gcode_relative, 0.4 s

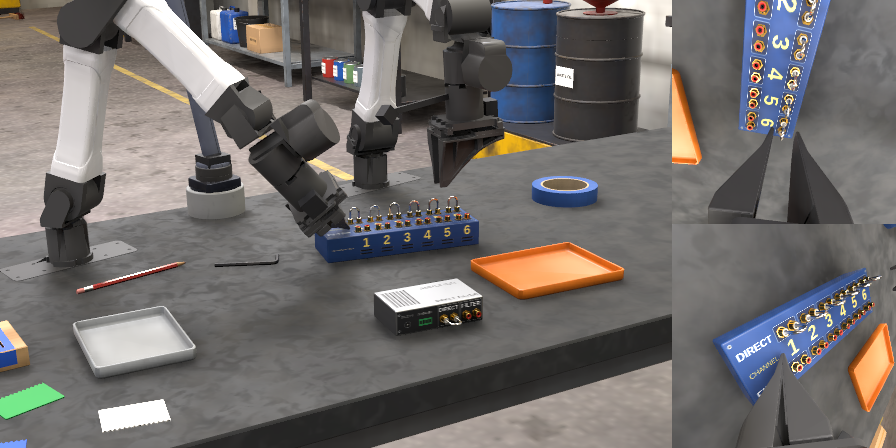R 333 20 51, 17 62 -76, 43 65 63, 0. L 373 180 97, 3 4 -100, -92 39 -1, 21. Camera 1482 -882 517, -75 58 -30, 62 78 -3

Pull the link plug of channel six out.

T2 G91 G1 X8.0 Y13.2 Z-6.0 A0.1 B-0.5 C0.1 S21.4
